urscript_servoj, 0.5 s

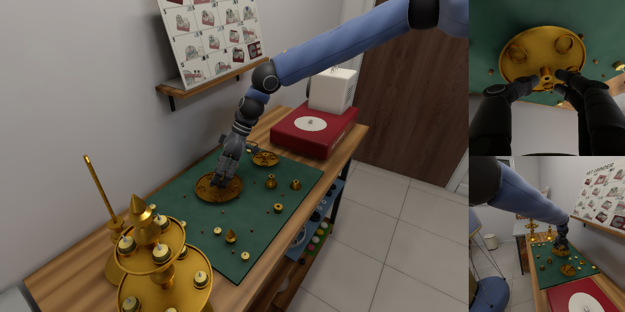R joints 96 55 -118 97 -38 10 8, 846 -315 831, 25 44 -86, -61 77 21, 27, tips 0 -25 176, 15 24 178, -15 25 178. Torso joints 687. Base. Camera 421 186 1373, 47 -67 -57, -84 -55 -5
servoj([1.6749, 0.9667, -2.0522, 1.6848, -0.6675, 0.1763, 0.1396])
rq_move(209)
set_thumb([0.000, -0.025, 0.176])
set_index([0.015, 0.024, 0.178])
set_middle([-0.015, 0.025, 0.178])
set_torso([0.687])
set_base([0.000, 0.000, 0.0000])

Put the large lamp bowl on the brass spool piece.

rq_move(233)
set_thumb([0.000, -0.018, 0.177])
set_index([0.015, 0.016, 0.178])
set_middle([-0.015, 0.017, 0.178])
set_base([0.000, 0.000, 0.0002])
